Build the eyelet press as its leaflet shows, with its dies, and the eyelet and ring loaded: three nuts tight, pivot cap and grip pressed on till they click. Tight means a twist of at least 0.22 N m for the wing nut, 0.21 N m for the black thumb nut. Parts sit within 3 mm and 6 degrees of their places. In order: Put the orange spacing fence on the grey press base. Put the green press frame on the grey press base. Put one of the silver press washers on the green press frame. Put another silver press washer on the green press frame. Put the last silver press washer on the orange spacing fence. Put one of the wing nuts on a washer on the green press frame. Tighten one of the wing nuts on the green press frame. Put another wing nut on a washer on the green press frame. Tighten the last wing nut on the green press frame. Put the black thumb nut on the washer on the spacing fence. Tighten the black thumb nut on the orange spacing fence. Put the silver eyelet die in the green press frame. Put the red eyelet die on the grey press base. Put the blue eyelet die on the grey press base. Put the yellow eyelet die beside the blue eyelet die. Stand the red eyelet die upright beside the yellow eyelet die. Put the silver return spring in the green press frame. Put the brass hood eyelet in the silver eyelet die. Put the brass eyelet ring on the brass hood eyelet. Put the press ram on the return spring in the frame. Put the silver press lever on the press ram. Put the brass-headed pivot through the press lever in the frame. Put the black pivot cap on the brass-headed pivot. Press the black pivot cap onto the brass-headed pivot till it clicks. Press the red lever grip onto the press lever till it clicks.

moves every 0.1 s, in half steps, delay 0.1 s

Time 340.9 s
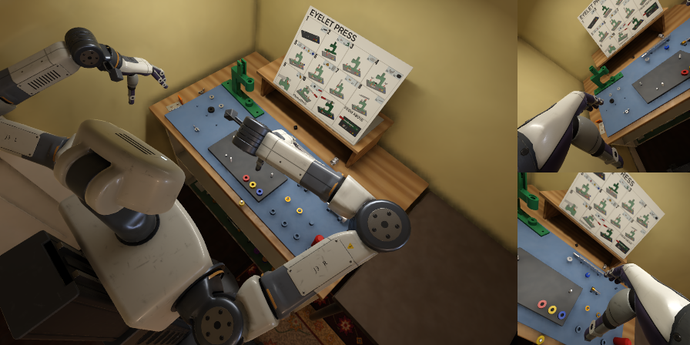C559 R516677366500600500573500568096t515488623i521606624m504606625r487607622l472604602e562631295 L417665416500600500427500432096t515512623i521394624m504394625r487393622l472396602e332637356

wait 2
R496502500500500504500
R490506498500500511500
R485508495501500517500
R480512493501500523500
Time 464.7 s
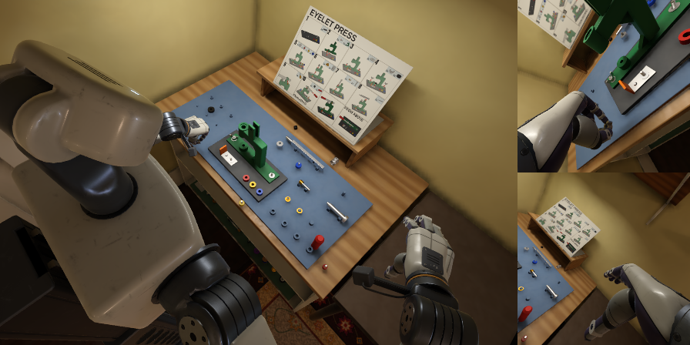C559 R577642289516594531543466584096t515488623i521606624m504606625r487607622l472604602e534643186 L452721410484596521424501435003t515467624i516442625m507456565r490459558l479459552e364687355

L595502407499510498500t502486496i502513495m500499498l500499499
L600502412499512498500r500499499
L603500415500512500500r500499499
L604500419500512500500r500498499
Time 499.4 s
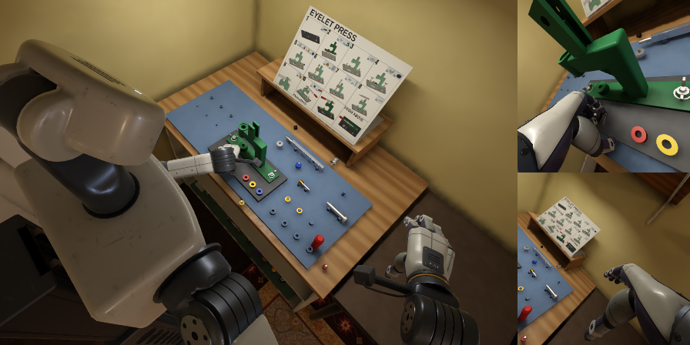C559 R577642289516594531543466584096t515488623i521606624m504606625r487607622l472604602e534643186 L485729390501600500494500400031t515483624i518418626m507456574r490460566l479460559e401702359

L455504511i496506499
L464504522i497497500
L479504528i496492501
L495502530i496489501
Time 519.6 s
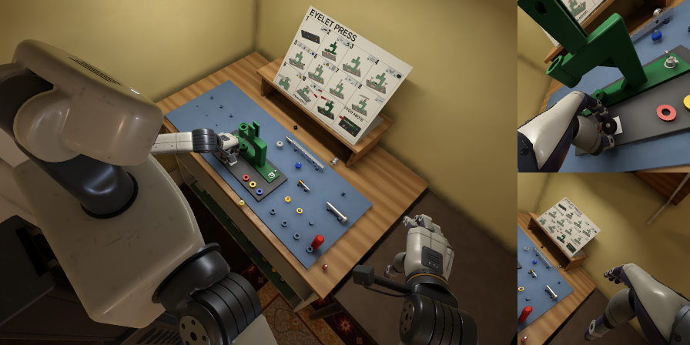C559 R577642290516594531542466584096t515488623i521606624m504606625r487607622l472604602e534643186 L481731402500600501442500419028t517478624i524439625m506433624r490459563l479461556e382689377

L500502500498524501500i498511496m500503499r500500499
Lt501487497i498512496m500502500r500500499l500500499
Lt501486497i498513496m500502500
hold
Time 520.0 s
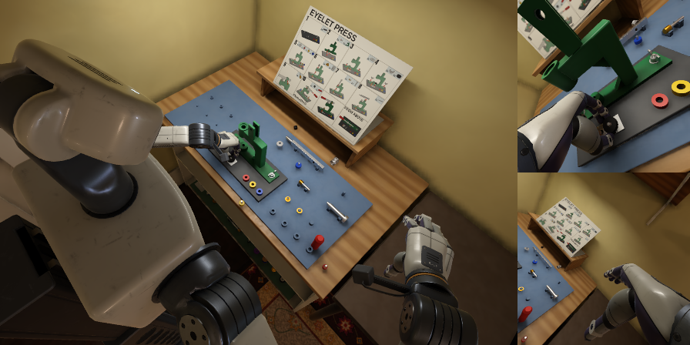C559 R577642290516594531543466584096t515488623i521606624m504606625r487607622l472604602e534643186 L481731402500600500426500432023t515475624i524438626m506437623r490459561l479460555e379684382

Lt501484496i498514495m500502499r500500499
L502502499500516500500
L502502499500544500500t502482495i497516494m500503498r500499499l500499499
L502504499500568500500t503480495i497518494m500505499r500499499
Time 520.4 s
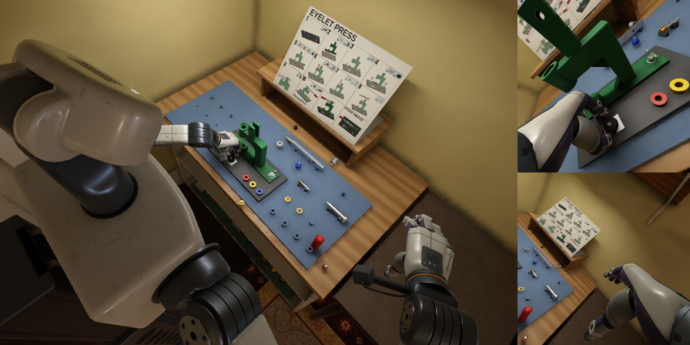C559 R577642290516594531542466584096t515488623i521606624m504606625r487607622l472604602e534643186 L481731403500600500422500437020t514473623i524439626m506439622r490459560l478460554e378683383

L503504497498578501500
L501504497497562499500t499477493i497520493m500503499r500500499l501500499
L500504496499536498500t494476492i497522492m500502499
Lt490474492m500502499r500500498
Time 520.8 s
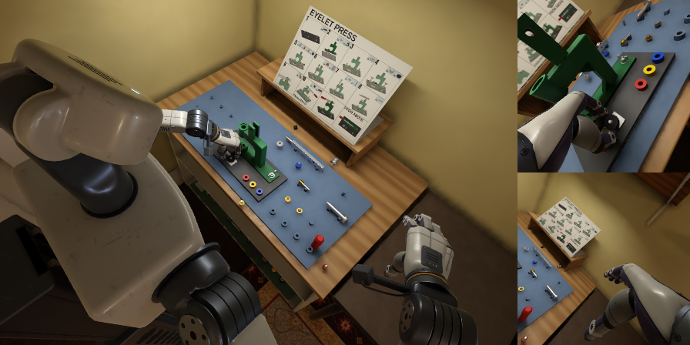C559 R577642290516594531542466584096t515488623i521606624m504606625r487607622l472604602e534643186 L481731403499600500403499476020t524475624i523437627m506444621r490458559l478459553e376671394

Lt489473491i498523491l500500499
Lt488472491i498522492m500502500
Lt496479494i497519494m500501500
Lt497492498i498506498m500499500
Lt501501500i499499500m500498500r500500501l500500501
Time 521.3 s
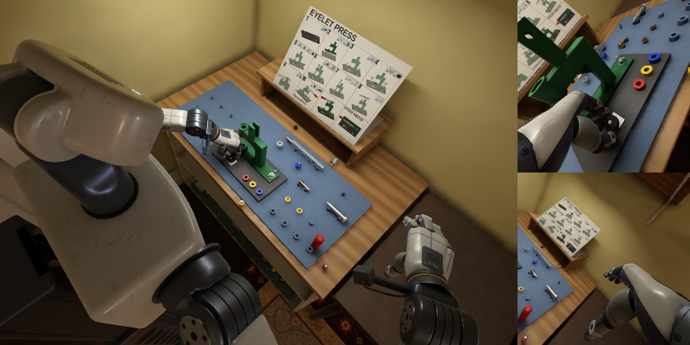C559 R577642290516594531543466584096t515488623i521606624m504606625r487607622l472604602e534643186 L481731403500600500403500477019t523476625i525437627m506446621r490458557l478459552e376670395

Lt501503500i499497500m500496501
Lt501505500i499495500m500494501
Lt496511500i500486498m500487503r500501503l500500502
Lt492510500i499487498m500486503r500502503
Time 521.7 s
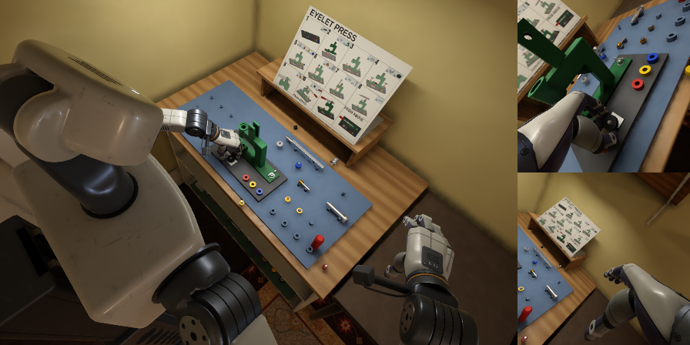C559 R577642290516594531543466584096t515488623i521606624m504606625r487607622l472604602e534643186 L481731403500600500402500478023t523477624i524434627m506443621r490458558l478459553e376670395

L500502500t492504500i500490497m500489503r500502504l501502503
Lt496497500i500498499m500494502r500502503l501502503
Lt498495500i501504500r500500502l500501504
L500500500500496500500m500498500r500500502l500500503
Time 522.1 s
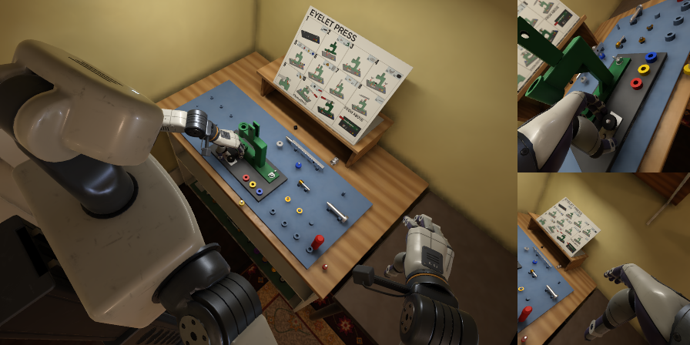C559 R577642290516594531543466584096t515488623i521606624m504606625r487607622l472604602e534643186 L481731402500600500402500479046t516485624i523421624m506428625r490461563l479461556e376670395

L500500500500478500500t499497500i500504501
L500500500500456500500t499497500r500500502
L501500497500442500500t499497499
L499500503500438500500t500499500r500499501
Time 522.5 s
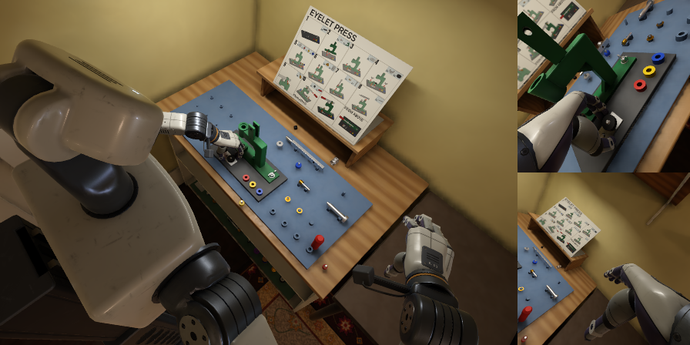C559 R577642290516594531542466584096t515488623i521606624m504606625r487607622l472604602e534643186 L481731402500600500405500470041t515482625i524425625m506426625r490461565l479461559e376674392

L499502507500436500500m499498501
L499502507500436500500e530556448
L501502502501436502500m499496501
L502500499501438502500
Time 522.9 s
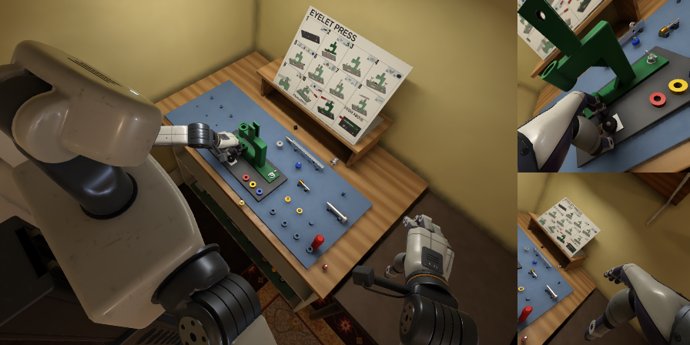C559 R577642289516594531542465584096t515488623i521606624m504606625r487607622l472604602e534643186 L480731402501600500425500434038t515480624i524426626m506428625r490460566l479461559e379685381

L501500497501438502500m500499500
L501500497500442500500
L501500497500462500500m501501500
hold
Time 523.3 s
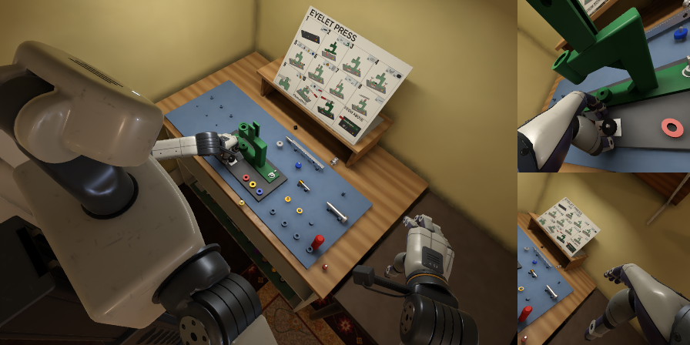C559 R577642289516594531543466584096t515488623i521606624m504606625r487607622l472604602e534643186 L481731402501600500459500409040t515481625i524426626m506425625r490460566l479461559e388695371

hold
Lr499500501
hold
Li500506500m500505500
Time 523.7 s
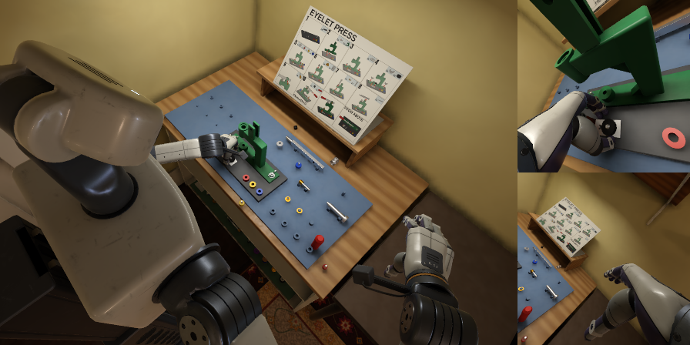C559 R577642290516594531542466584096t515488623i521606624m504606625r487607622l472604602e534643186 L481731402501600500469500405040t515481625i524426626m507426625r490460566l479461559e390696369

hold
Li500506500m500502500
L500502500i500506500m500499500r501500500
Li500506500
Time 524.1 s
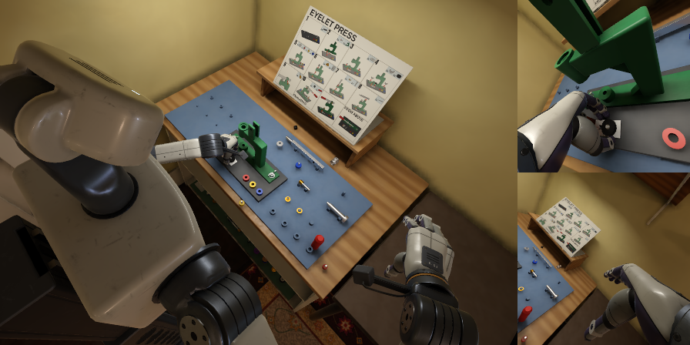C559 R577642290516594531543466584096t515488623i521606624m504606625r487607622l472604602e534643186 L481731402501600500469500405036t515481625i524432626m507428626r490460567l478461559e390696369

Li500506500
Li500506500
Li500506500
Lt501491499i499504499m499505499r500500499
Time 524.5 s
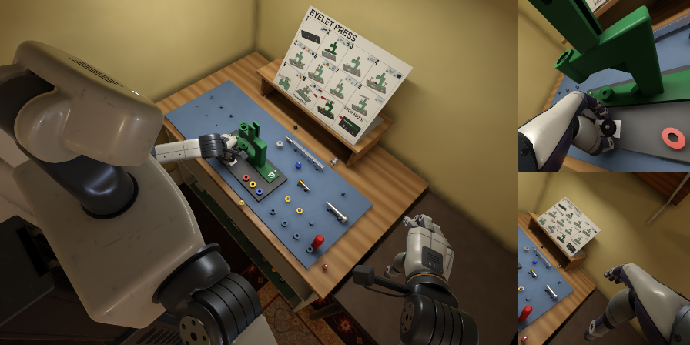C559 R577642290516594531543466584096t515488623i521606624m504606625r487607622l472604602e534643186 L481731402501600500469500405034t514481625i524438626m507427626r490460567l479461559e390696369

Lt501490498i499503498r500500498l500500499
Lt501489498i499504498m500505498r500500497
Lm500504499l500500498
L498502501500506500500
L499502503500520500500t502491499
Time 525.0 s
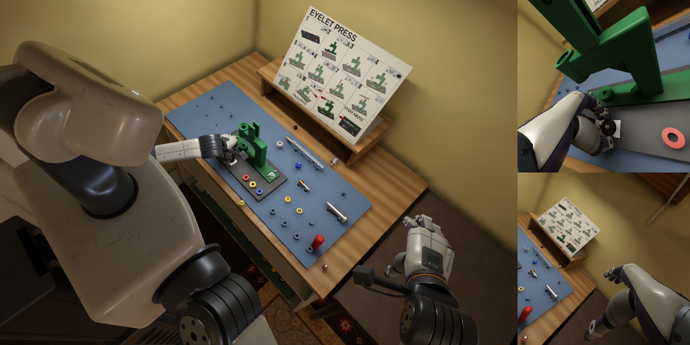C559 R577642289516594531543466584096t515488623i521606624m504606625r487607622l472604602e534643186 L481731402501600500469500405030t514479624i524439625m507429625r491460564l478461558e390696369

L501502502500532500500r499499499
L501502502498538501500t501489498i499505498e468468537
L501502502498540501500
L499502503500540500500t499487498i499508498m500503500r500500499l501500499
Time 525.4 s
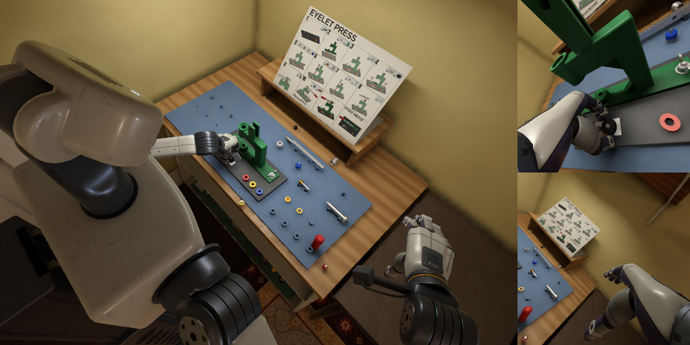C559 R577642289516594531542466584096t515488623i521606624m504606625r487607622l472604602e534643186 L481731402500600500450500414028t516478624i524439625m506432625r490459563l478461557e386692373

L501500502500538500500m500504499
L499500503500538500500t498486497i499509498m500504499r500500498l501499498
L501502502500530500500t500485497i498512497m500505499
L500502500t501484496i498513496m500504499
